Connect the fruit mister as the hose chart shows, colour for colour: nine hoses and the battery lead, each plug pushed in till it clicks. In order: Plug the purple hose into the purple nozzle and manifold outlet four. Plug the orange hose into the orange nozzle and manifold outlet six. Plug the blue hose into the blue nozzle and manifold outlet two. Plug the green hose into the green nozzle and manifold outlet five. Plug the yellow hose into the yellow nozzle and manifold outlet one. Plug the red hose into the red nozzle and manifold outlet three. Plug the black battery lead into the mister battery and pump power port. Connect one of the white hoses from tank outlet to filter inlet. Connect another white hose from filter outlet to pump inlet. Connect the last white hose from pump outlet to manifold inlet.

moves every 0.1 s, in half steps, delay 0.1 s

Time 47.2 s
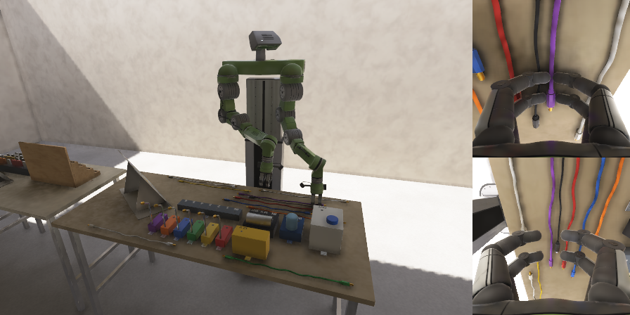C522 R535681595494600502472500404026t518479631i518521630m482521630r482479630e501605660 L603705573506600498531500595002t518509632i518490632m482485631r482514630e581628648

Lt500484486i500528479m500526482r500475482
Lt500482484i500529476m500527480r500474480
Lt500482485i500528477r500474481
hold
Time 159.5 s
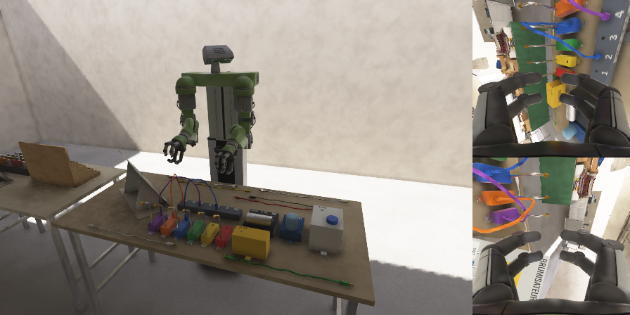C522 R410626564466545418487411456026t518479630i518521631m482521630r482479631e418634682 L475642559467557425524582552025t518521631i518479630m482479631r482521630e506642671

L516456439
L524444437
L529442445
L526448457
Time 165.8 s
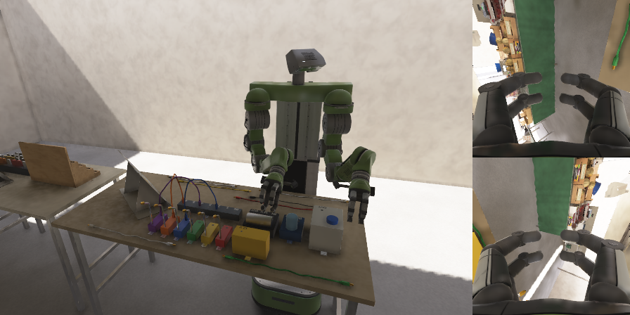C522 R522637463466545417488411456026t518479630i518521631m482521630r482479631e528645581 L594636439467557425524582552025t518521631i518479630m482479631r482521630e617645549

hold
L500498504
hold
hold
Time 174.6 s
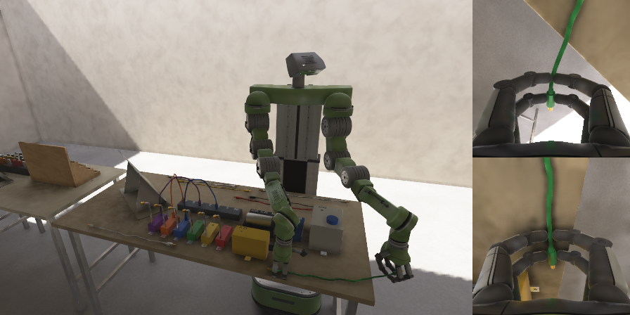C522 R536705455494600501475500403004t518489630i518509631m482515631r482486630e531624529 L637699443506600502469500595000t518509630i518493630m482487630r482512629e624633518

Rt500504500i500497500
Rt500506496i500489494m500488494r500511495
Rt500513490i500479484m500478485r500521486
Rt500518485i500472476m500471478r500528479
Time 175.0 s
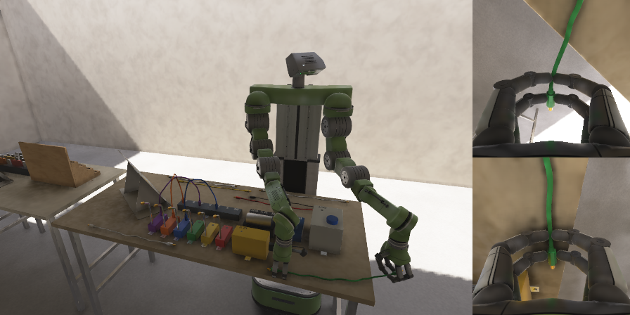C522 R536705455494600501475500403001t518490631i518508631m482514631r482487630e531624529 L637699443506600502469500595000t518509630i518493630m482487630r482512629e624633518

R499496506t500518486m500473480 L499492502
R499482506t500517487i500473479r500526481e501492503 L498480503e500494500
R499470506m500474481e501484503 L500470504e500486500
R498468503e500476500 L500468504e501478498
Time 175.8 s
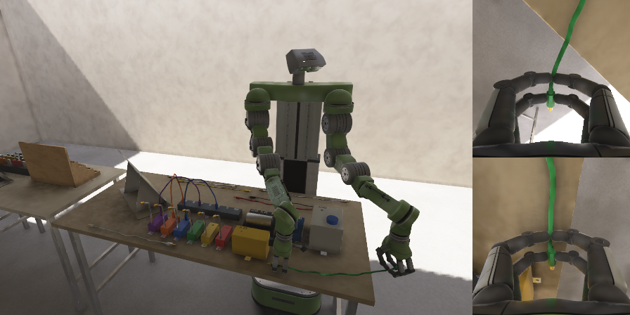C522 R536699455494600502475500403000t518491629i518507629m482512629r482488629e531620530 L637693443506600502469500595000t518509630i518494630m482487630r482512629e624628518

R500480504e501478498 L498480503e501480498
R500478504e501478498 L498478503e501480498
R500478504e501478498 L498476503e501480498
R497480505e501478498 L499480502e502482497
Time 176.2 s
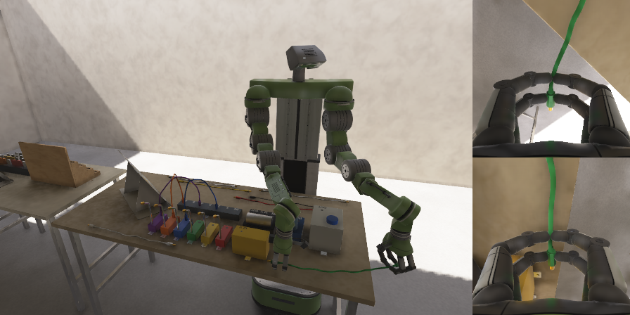C522 R536694455494600502475500403000t518491629i518507629m482512629r482488629e531615529 L637688443506600502469500595000t518509630i518494630m482487630r482512629e624623519

R497480505e501478498 L499480502e502482497
R498478503e501478498 L499478502e501480498
R500480504e501480498 L498480503e501480498
R500480504e501480498 L500480504e501480498
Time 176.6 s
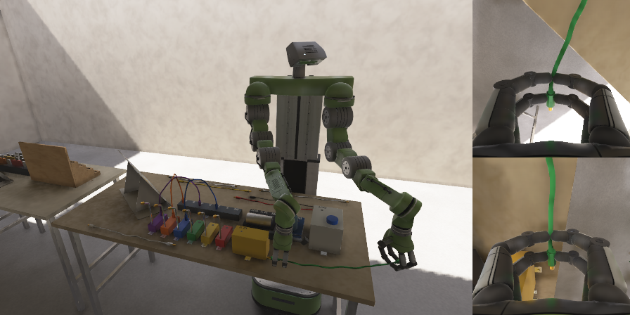C522 R536691455494600502475500403000t518491629i518507629m482512629r482488629e531611530 L637684443506600502469500595000t518509630i518494630m482487630r482512629e624620518

R500482504e501480498 L500480504e501480498
R498478503e501478498 L499478502e502480497
R498480503e501478498 L499482502e500482496
R498482503e501480498 L499482502e501482498
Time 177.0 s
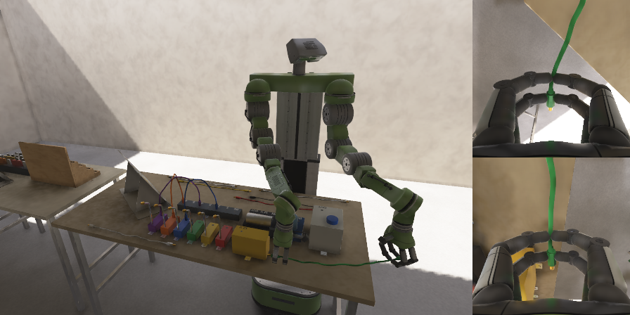C522 R536687455494600502475500403000t518491629i518507629m482512629r482488629e531607529 L637681443506600502469500595000t518509630i518494630m482487630r482512629e624616518

R499484506e501482498 L498484503e501484498
R500480504e501480498 L498480503e501482498
R500480504e501480498 L498480503e501482498
R500478504e501480498 L500478504e501482498
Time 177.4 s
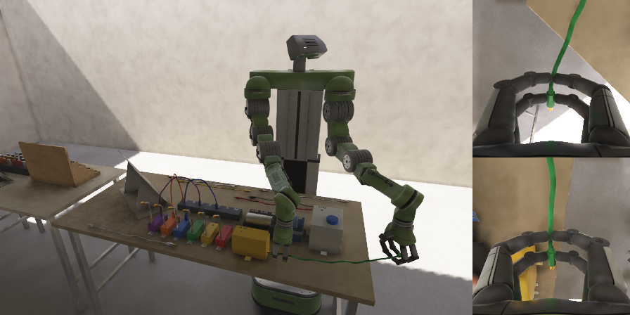C522 R536684455494600502475500403000t518491629i518507629m482512629r482488629e531604529 L637677443506600502469500595000t518509630i518494630m482487630r482512629e624612519

R497482505e501480498 L500480504e502482497
R498480503e501478498 L499480502e502480497
R497482505e501480498 L499482502e500482496
R500480504e501480498 L499480502e499482497
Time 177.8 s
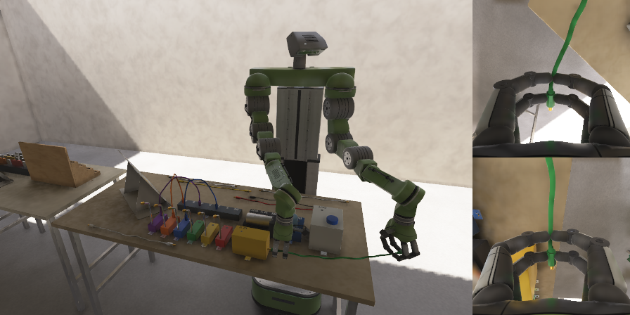C522 R536681455494600502475500403000t518491629i518507629m482512629r482488629e531601530 L637674443506600502469500595000t518509630i518494630m482487630r482512629e624610519

R499480506e501480498 L498480503e501482498
R500478504e501478498 L498478503e501480498
R498480503e501478498 L498480503e501480498
R498482503e501480498 L500480504e502482497
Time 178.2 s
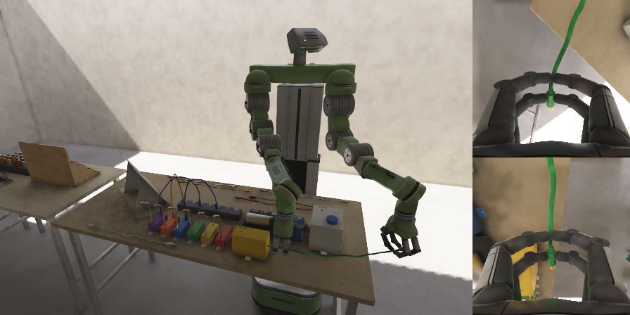C522 R536676455494600502475500403000t518491629i518507629m482512629r482488629e531597530 L637670443506600502469500595000t518509630i518494630m482487630r482512629e624605519

R498482503e501482498 L501482503e502484497
R500484504e501482498 L499484502e502486497
R500484504e501482498 L498484503e500484496
R499484506e501482498 L498482503e499484497
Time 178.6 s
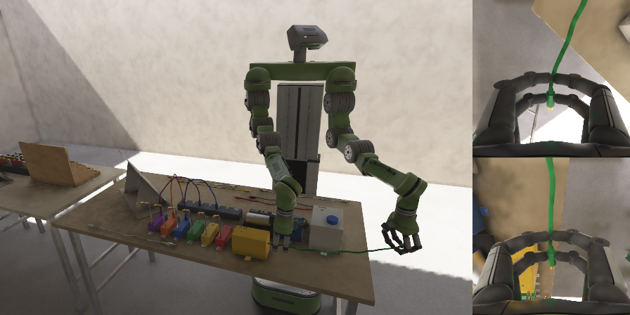C522 R536673455494600502475500403000t518491629i518507629m482512629r482488629e531594529 L637667443506600502469500595000t518509630i518494630m482487630r482512629e624602519

R497480505e501480498 L498482503e501482498
R497480505e501480498 L498482503e502482497
R500480504e501480498 L498480503e502482497
R500486504e502482497 L499484502e502484497
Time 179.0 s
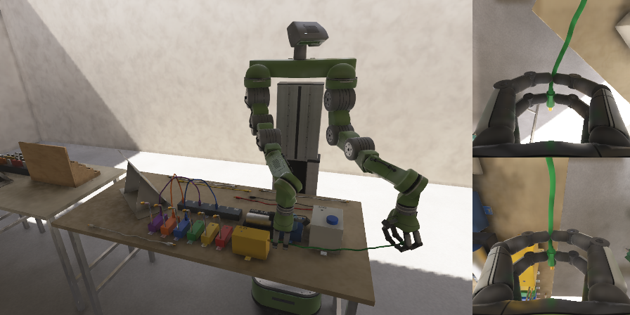C522 R535670455494600502475500403000t518491629i518507629m482512629r482488629e531590530 L637664443506600502469500595000t518509630i518494630m482487630r482512629e624599519

Re500484496 Le502488497
Re500488496 L500498504e501492498
Le500498496
Re501496498 Le501498498
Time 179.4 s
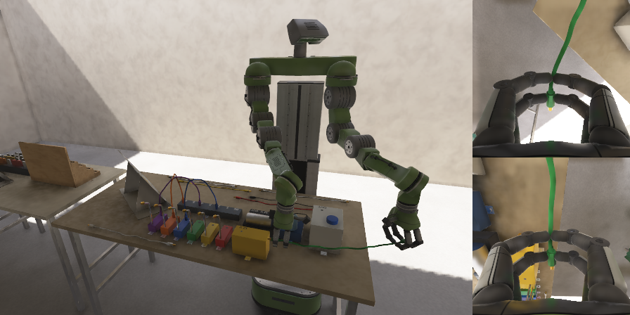C522 R536669455494600502475500403000t518491629i518507629m482512629r482488629e531588529 L637663443506600502469500595000t518509630i518494630m482487630r482512629e624597519

hold
hold
hold
R500480504495500501500e501516514 L498480503495500501500
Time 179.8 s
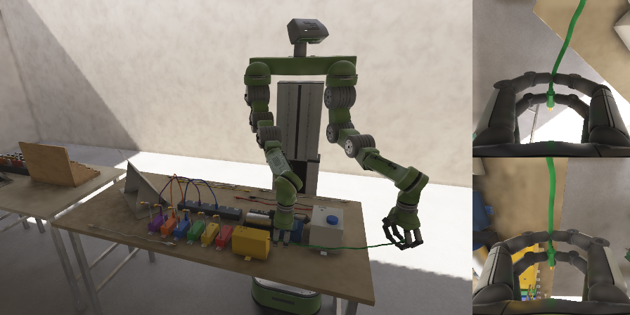C522 R536669455494600502475500403000t518491629i518507629m482512629r482488629e531588529 L637663443506600502469500595000t518509630i518494630m482487630r482512629e624597519

R499458506488500504500 L495460504488500504500
R499434509480502506500 L493438508481500507500
R498420511474504508500 L492426514476500509500
R499400509466504510500 L487410513468500511500
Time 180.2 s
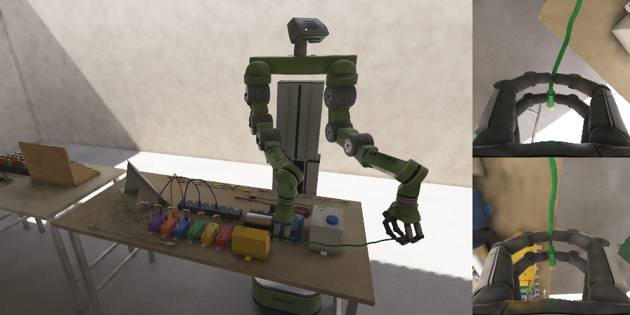C522 R536662455491599494475492403000t518491629i518507629m482512629r482488629e532593536 L637656443504600495469506595000t518509630i518494630m482487630r482512629e624597523

R501388510461506514500 L484402514461500514500
R502386508459506513500 L481402512458500514500e498514564
R501392505460506511500 L478406513461500514500
R500406504468504511500t501517488 L477420512469500512500
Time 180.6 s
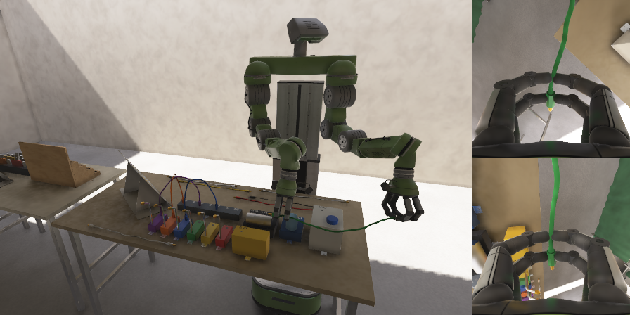C522 R536637456483592465474461412000t518492629i518507629m482512629r482488629e533600552 L633634445494593465467532589000t518509630i518494630m482487630r482512629e624599541

R499418502473504509500 L478430510476500509500
R499438502480504506500 L480448509481500507500
R499452502486502503500i500473478r500527481 L483460508487500506500
R500472504 L490476505493500503500
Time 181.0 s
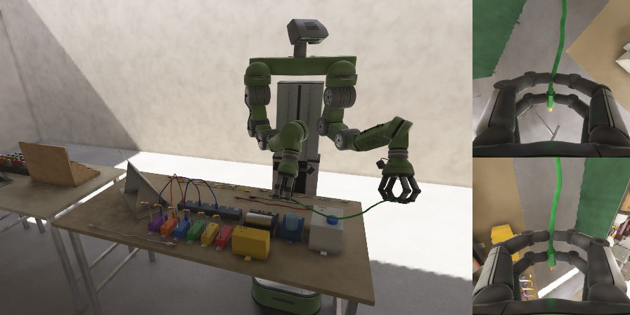C522 R536621455477583450474445421000t519492629i518507630m482512629r482488629e534600556 L629621446489586450465544583000t518509630i518494630m482487630r482512629e623599547

hold
R499498502499500502500
R499500502
hold
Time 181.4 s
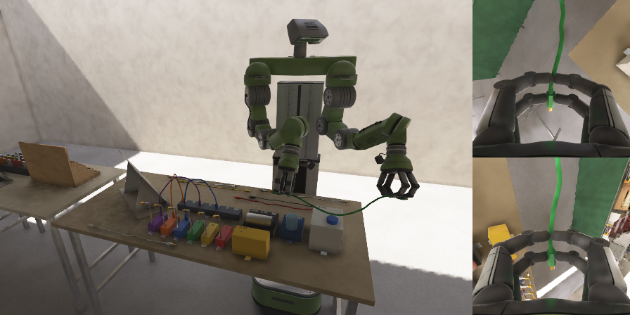C522 R536619455476582448474443422000t519492629i518507630m482512629r482488629e535600556 L628619446488585448464545582000t518509630i518494630m482487630r482512629e623599547

hold
B499497500
B496490500
B492480500
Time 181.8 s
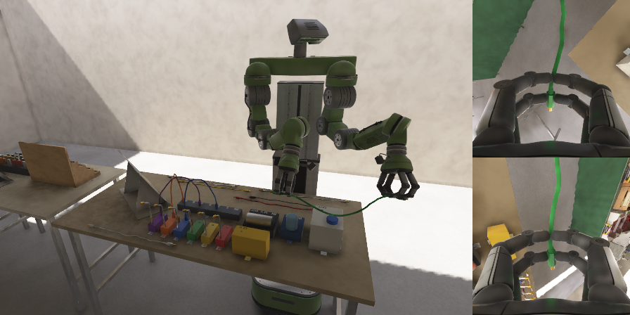C522 R535619456476582448474443422000t519492629i518507630m482512629r482488629e533600557 L628619446488585448464545582000t518509630i518494630m482487630r482512629e621599548

B489471500
B486463500
B482455500
B479449500
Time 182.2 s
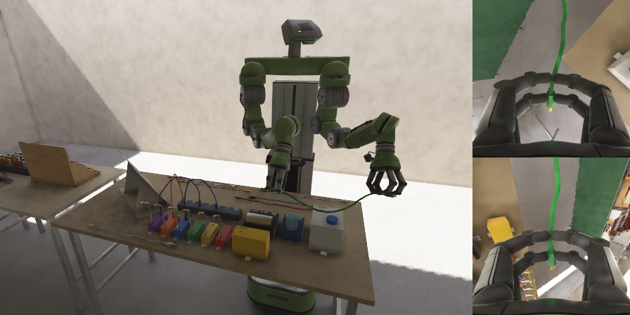C522 R524619464476582448474443422000t519492629i518507630m482512629r482488629e521600568 L617619455488585448464545582000t518509630i518494630m482487630r482512629e609599558

B478444500
B477439500
B475435500
B474433500
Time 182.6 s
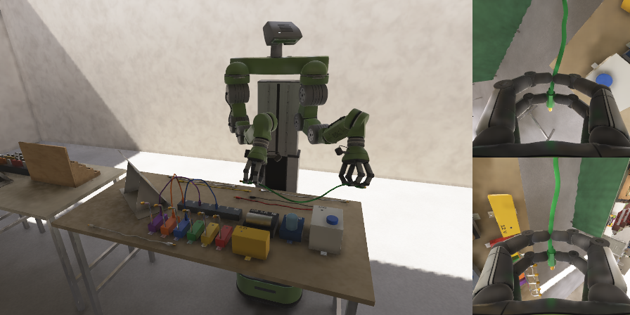C522 R507619478476582448474443422000t519492629i518507630m482512629r482488629e506600579 L599619469488585448464545582000t518509630i518494630m482487630r482512629e594599570

B474433500
B474433500
B474434500
B475437500
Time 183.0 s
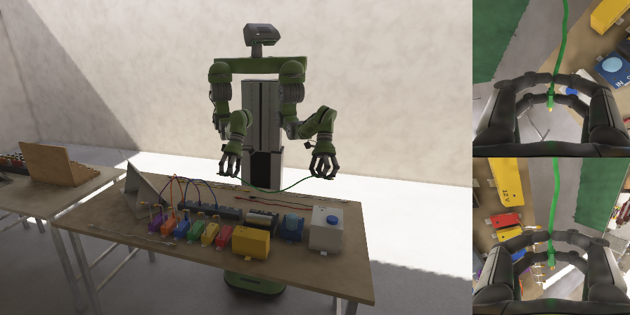C522 R480619500476582448474443422000t519492629i518507630m482512629r482488629e477600603 L573619490488585448464545582000t518509630i518494630m482487630r482512629e565599593

B477441500
B479447500
B481453500
B484460500
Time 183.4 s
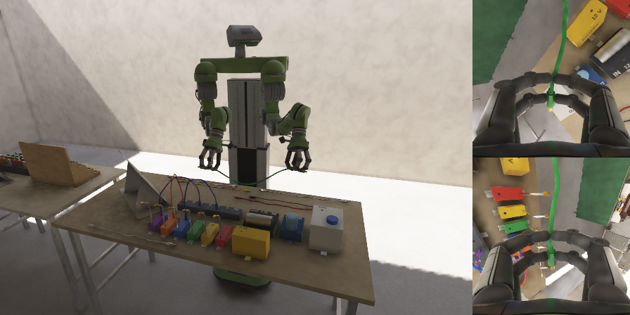C522 R460619516476582448474443422000t519492629i518507630m482512629r482488629e458600618 L553619506489585448464545582000t518509630i518494630m482487630r482512629e546599609

R504498500 B488468500
B491476500
B494485500
hold
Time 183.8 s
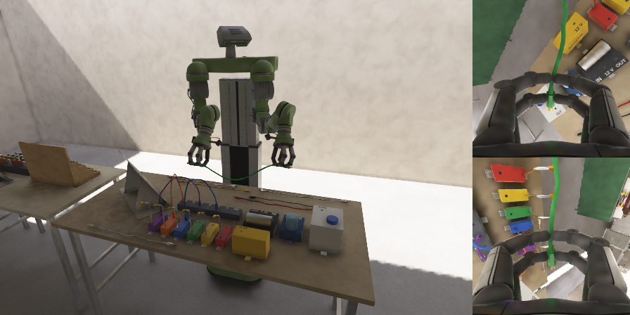C522 R450619524476582448474443422000t519492629i518507630m482512629r482488629e449600625 L542618515489585448464545582000t518509630i518494630m482487630r482512629e537599616

hold
hold
hold
hold
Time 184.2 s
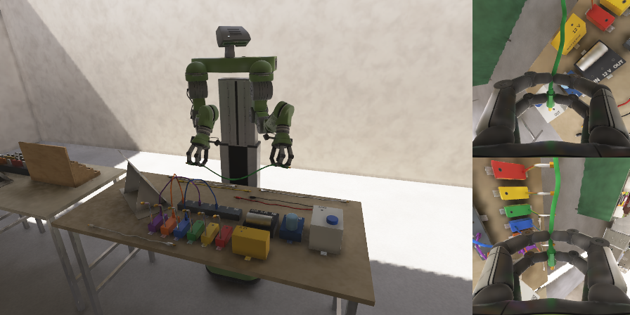C522 R450619524476582448474443422000t519492629i518507630m482512629r482488629e449600625 L542619515488585448464545582000t518509630i518494630m482487630r482512629e537599616

hold
hold
hold
hold
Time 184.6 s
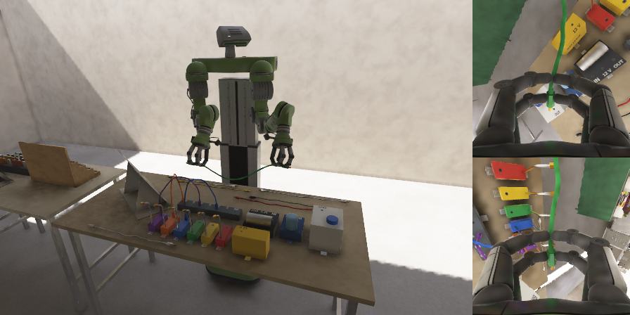C522 R450619524476582448474443422000t519492629i518507630m482512629r482488629e449600625 L542619515488585448464545582000t518509630i518494630m482487630r482512629e537599616

hold
hold
hold
hold
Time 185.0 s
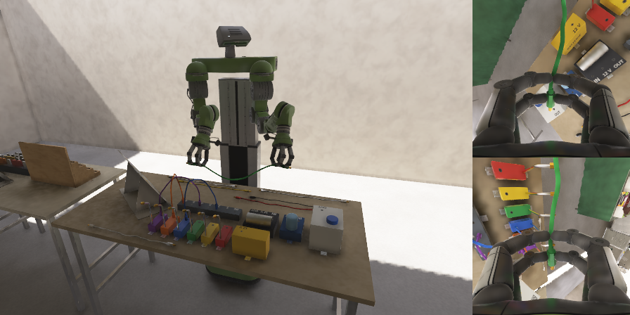C522 R450619524476582448474443422000t519492629i518507630m482512629r482488629e449600625 L542619515488585448464545582000t518509630i518494630m482487630r482512629e537599616

hold
hold
hold
hold
